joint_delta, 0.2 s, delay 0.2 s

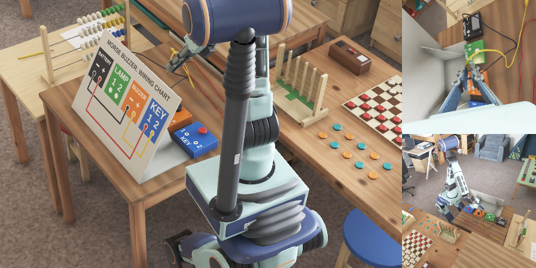R joints 6 13 -14 125 61 46 -78, 490 13 890, 38 48 -79, 31 -87 -38, 10. Torso joints 233. Base. Camera -929 705 2110, 63 -36 -69, -46 -89 4

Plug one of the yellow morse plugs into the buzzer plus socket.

R536476531561453543109490 B500500500
